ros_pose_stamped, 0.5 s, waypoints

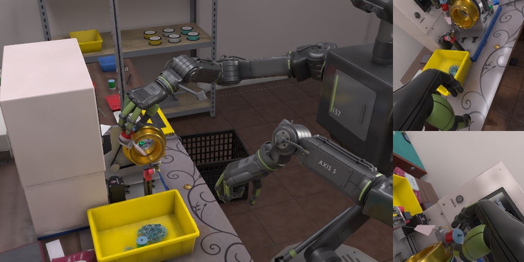R 659 -184 227, 54 -2 -84, 72 53 45, 26, tips 15 25 124, 25 64 126, 5 67 125, -10 43 56, -22 42 51. L 459 91 141, -1 0 -100, -81 58 0, 42, tips 15 -19 125, 24 -76 126, 6 -76 126, -10 -40 66, -21 -39 60. Camera 826 804 811, -29 -81 -52, -94 34 0
right_pose: {position: {x: 0.6590, y: -0.1837, z: 0.2267}, orientation: {x: 0.469, y: 0.836, z: 0.129, w: 0.253}}
right_gripper: {position: 0.0257}
right_thumb: {thumb_x: 0.0148, thumb_y: 0.0250, thumb_z: 0.1244}
right_index: {index_x: 0.0248, index_y: 0.0641, index_z: 0.1256}
right_middle: {middle_x: 0.0051, middle_y: 0.0671, middle_z: 0.1251}
right_ring: {ring_x: -0.0100, ring_y: 0.0433, ring_z: 0.0556}
right_little: {little_x: -0.0219, little_y: 0.0416, little_z: 0.0506}
left_pose: {position: {x: 0.4589, y: 0.0908, z: 0.1415}, orientation: {x: 0.458, y: -0.889, z: -0.001, w: 0.003}}
left_gripper: {position: 0.0422}
left_thumb: {thumb_x: 0.0148, thumb_y: -0.0185, thumb_z: 0.1248}
left_index: {index_x: 0.0237, index_y: -0.0756, index_z: 0.1256}
left_middle: {middle_x: 0.0064, middle_y: -0.0758, middle_z: 0.1258}
left_ring: {ring_x: -0.0097, ring_y: -0.0403, ring_z: 0.0661}
left_little: {little_x: -0.0210, little_y: -0.0389, little_z: 0.0596}

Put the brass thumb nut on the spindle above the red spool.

right_pose: {position: {x: 0.6384, y: -0.1841, z: 0.2600}, orientation: {x: 0.470, y: 0.836, z: 0.129, w: 0.253}}
right_gripper: {position: 0.0364}
right_thumb: {thumb_x: 0.0148, thumb_y: 0.0210, thumb_z: 0.1245}
right_index: {index_x: 0.0238, index_y: 0.0724, index_z: 0.1256}
right_middle: {middle_x: 0.0061, middle_y: 0.0724, middle_z: 0.1252}
right_ring: {ring_x: -0.0099, ring_y: 0.0406, ring_z: 0.0626}
right_little: {little_x: -0.0221, little_y: 0.0407, little_z: 0.0564}
left_pose: {position: {x: 0.4591, y: 0.0909, z: 0.1415}, orientation: {x: 0.458, y: -0.889, z: 0.000, w: 0.003}}
left_thumb: {thumb_x: 0.0148, thumb_y: -0.0180, thumb_z: 0.1248}
left_index: {index_x: 0.0237, index_y: -0.0757, index_z: 0.1255}
left_ring: {ring_x: -0.0097, ring_y: -0.0404, ring_z: 0.0655}
left_little: {little_x: -0.0211, little_y: -0.0386, little_z: 0.0597}
